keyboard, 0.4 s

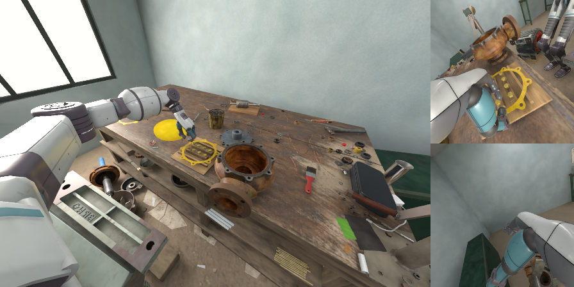R 727 31 81, 65 52 55, 64 0 -77, 119, tips 21 -14 152, 30 130 154, 6 130 155. L -166 506 689, -2 100 -1, -83 -1 56, 10, tips 24 -37 133, 26 -80 135, 8 -55 93. Base. Head 32 38. Camera 571, 0 61 79, 100 0 0

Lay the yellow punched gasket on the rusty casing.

L> f7
